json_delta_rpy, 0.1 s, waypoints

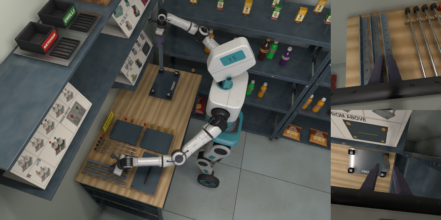R 601 -333 335, 8 0 -100, 1 -100 0, 40. L 649 591 31, 57 0 -82, -1 -100 0, 14. Base. Camera 97 1101 1727, 17 -52 -83, -95 -30 -1

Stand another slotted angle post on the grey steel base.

{"right": {"position": {"x": -0.3, "y": 0.3, "z": -0.9}, "rotation": {"roll": -0.1, "pitch": -0.2, "yaw": 0.0}}, "left": {"position": {"x": 0.0, "y": 0.0, "z": -0.3}, "rotation": {"roll": -0.5, "pitch": -0.1, "yaw": 0.5}, "grip": 0.00}}
